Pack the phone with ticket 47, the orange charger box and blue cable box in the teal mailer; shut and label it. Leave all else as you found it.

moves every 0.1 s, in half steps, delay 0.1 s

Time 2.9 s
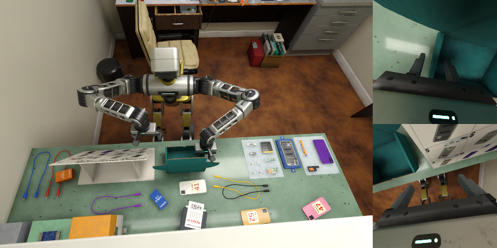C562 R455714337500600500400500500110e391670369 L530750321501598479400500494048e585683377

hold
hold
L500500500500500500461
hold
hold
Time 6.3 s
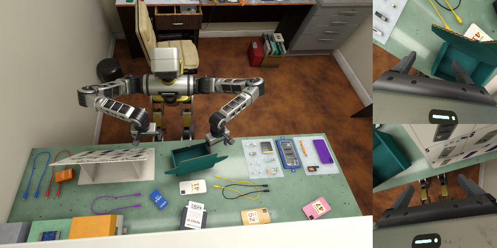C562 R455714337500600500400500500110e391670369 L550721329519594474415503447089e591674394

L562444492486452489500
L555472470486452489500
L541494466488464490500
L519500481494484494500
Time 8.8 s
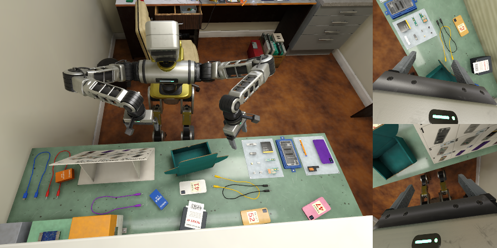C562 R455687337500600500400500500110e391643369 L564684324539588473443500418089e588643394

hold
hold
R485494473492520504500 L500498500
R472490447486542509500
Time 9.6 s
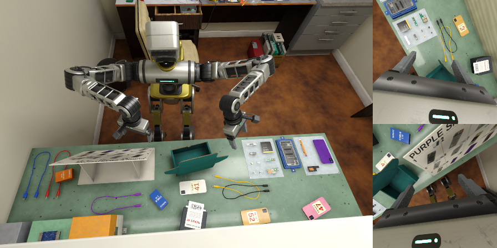C562 R447684323490599489408495538110e395640370 L564684324539588473443500418089e588643394

R466488439482548511500
R468488441482546511500
R466488443482546513500
R464488443482548513500
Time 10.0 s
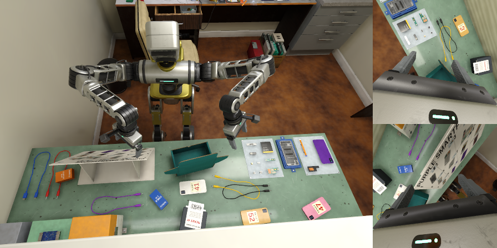C562 R439682310476595483428495570110e402638368 L564684324539588473443500418089e588643394

R466490443482548511500
R468490447484544509500
R481492469490526506500
R494498490
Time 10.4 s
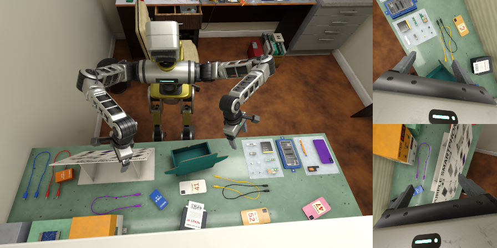C562 R432679298463591482456499590110e410640364 L564684324539588473443500418089e588643394

hold
R500500500
R494500502
R458506514502494496500
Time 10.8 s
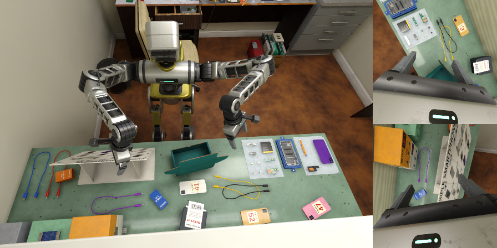C562 R432679298462591482457500590110e409640365 L564684324539588473443500418089e588643394

R421514525506490492500
R403514536506488490500e399500542
R405510542506488492500
R410508545506488494500
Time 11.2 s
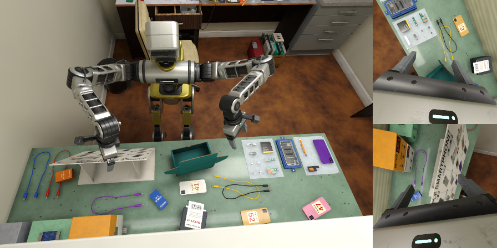C562 R415682304468593482450500587110e388640373 L563684324539588473443500418089e588643394

R408510547506488492500
R408512547508490492500
R408512549508490494500
R410516547506490494500e436534558
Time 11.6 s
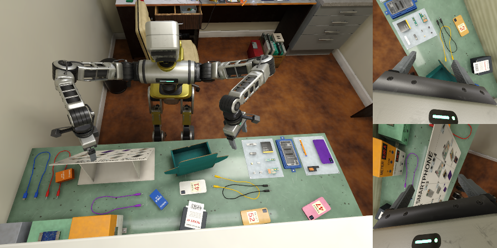C562 R394684315476596484443499582110e370647386 L564684324539588473443500418089e588643394

R410520545506492494500e442538560
R410524543506492494500e448544554
R407530539506490494500e454548550
R407536531506490494500
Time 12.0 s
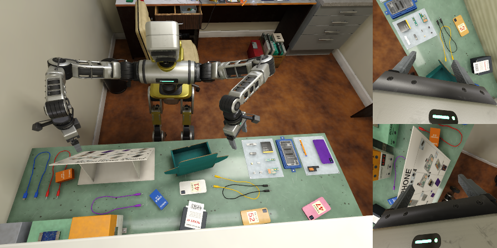C562 R374689325482597486437499578110e358657398 L564684324539588473443500418089e588643394

R409540523504492494500
R410548513504492496500
R412554503504492496500
R416558491504494496500
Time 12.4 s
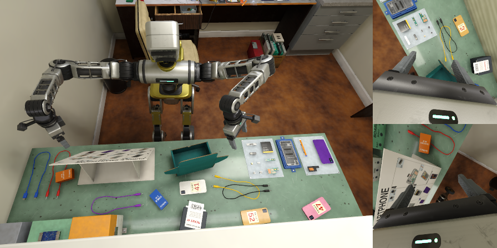C562 R354699329488599488431500573110e352667404 L564684324539588473443500418089e588643394

R423556485504494496500
R456534490
R488510494
R500498498
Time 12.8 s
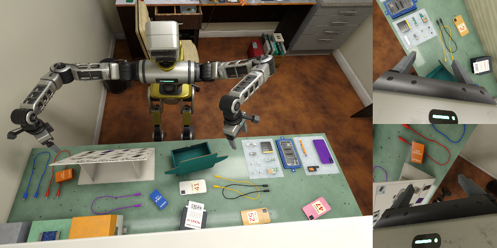C562 R341709327491599490429500570110e352669403 L564684324539588473443500418089e588643394

hold
R498502500500504500493
R488512502498522492500
R476522505497542486500
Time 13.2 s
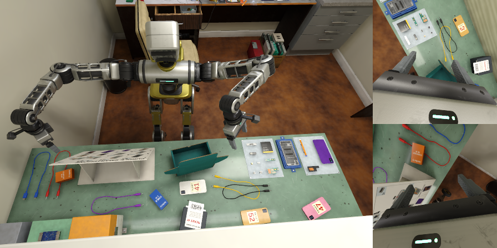C562 R340709327491599490431501573103e352669403 L564684324539588473443500418089e588643394

R470528505497550484500
R470528503495550484500
R472530497495552484500
R477534487495552484500
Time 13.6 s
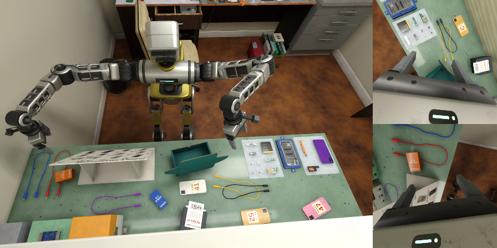C562 R333716328500599489469511595103e352672402 L564684324539588473443500418089e588643394

R483536479495550484500
R489536472495550484500
R495534468495552484500
R499532466495552484500
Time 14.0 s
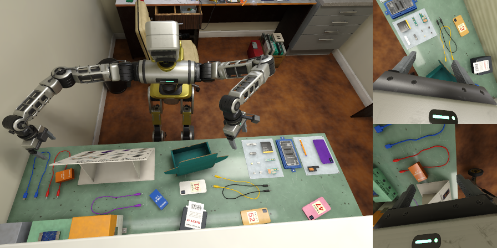C562 R330723323507599485505515599103e353673397 L564684324539588473443500418089e588643394

R505530462495550484500
R506528460497550484500
R508528460497550484500
R510528460495552484500
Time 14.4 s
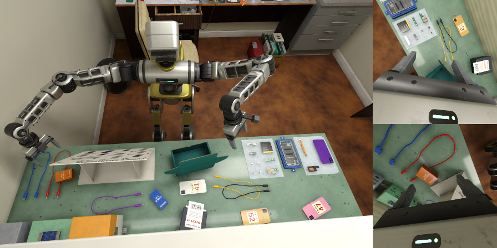C562 R331730314512597479544514589103e356675390 L564684324539588473443500418089e588643394

R512526460495552484500
R512524458495550484500
R514526457495550484500
R514528459495552484500
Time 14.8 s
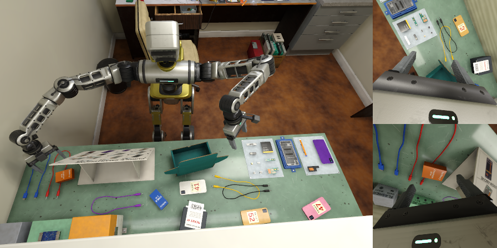C562 R334736305514595471576509564103e358678385 L564684324539588473443500418089e588643394

R515532465495552484500
R513534473495548486500
R507522484498528492500
hold
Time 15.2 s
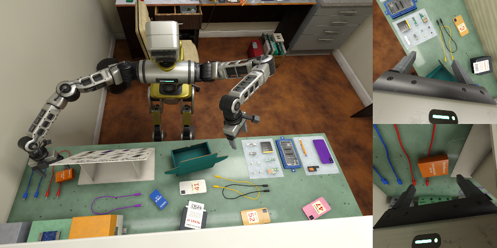C562 R337743298512592463595501532103e359680383 L564684324539588473443500418089e588643394

R500498500500502500500
hold
R500500500
R500504500
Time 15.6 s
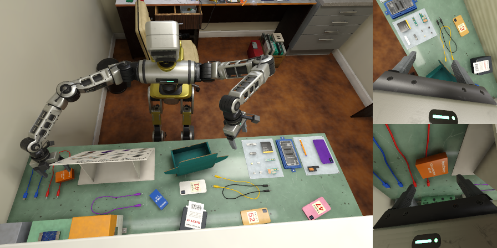C562 R337743298511592463595500530103e359680383 L564684324539588473443500418089e588643394

R500524500
R500546500
R500556500
R500554502
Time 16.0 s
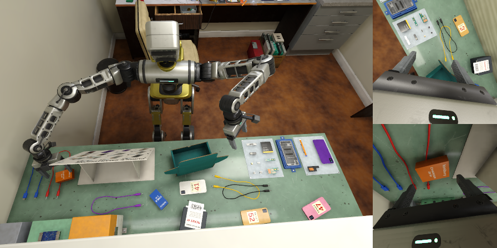C562 R337750298512592463595500530103e360684382 L564684324539588473443500418089e588643394

R498546502498498500500
R500534500
R500518500500500500500
hold
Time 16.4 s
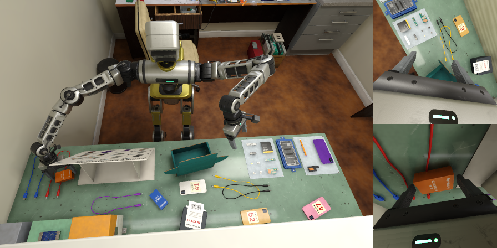C562 R337759298512592463595500531103e361688381 L564684324539588473443500418089e588643394

hold
R500500500500500500479
hold
hold
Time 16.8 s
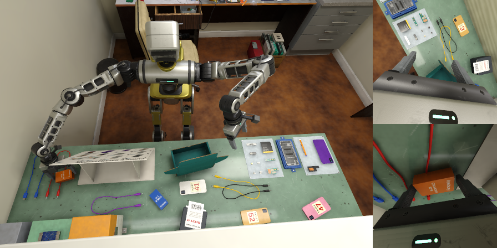C562 R337759298512592463595500531084e361688380 L564684324539588473443500418089e588643394

hold
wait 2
R498466502500500500497
R492432504
R481414515
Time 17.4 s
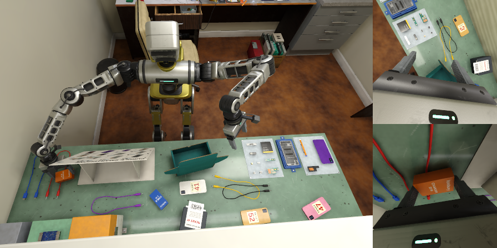C562 R337754298512592463595500531084e360684382 L564684324539588473443500418089e588643394

R473412527
R471410533
R477408533498500500500e483460537
R489406532498498500500e485462539
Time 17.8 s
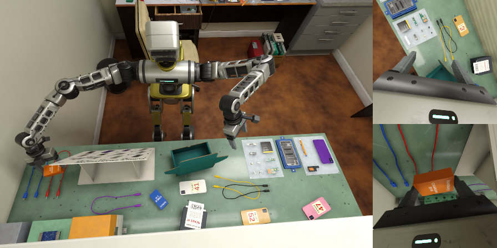C562 R330732305512592462595501531083e356676391 L564684324539588473443500418089e588643394

R499406532e487474538
R511408530
R523410527
R537412525
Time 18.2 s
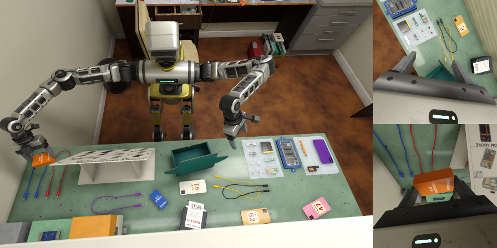C562 R332714311512592462595501532083e353671399 L564684324539588473443500418089e588643394

R547416522
R557422520500498502500
R565426518
R573432515
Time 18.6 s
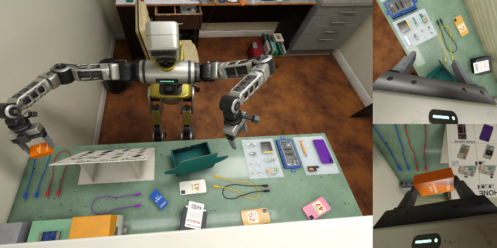C562 R343695316511592462595502532083e352668404 L564684324539588473443500418089e588643394

R577436513498500498500
R573436513e504478504
R565438516500498500500e508470500
R538460511
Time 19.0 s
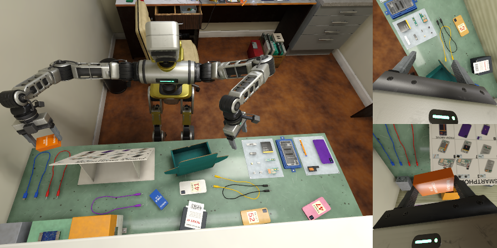C562 R361679320511591461595502532083e353664405 L564684324539588473443500418089e588643394

R512488504
hold
hold
hold
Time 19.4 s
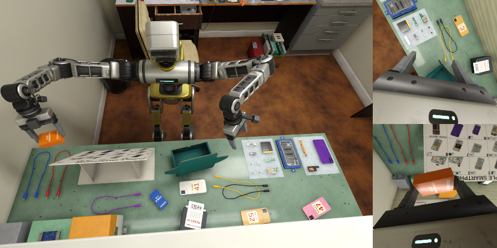C562 R362677320512591461594502533083e353663404 L564684324539588473443500418089e588643394

B498500507
B495500518
B492500531
R504498500 L502500502 B489500542
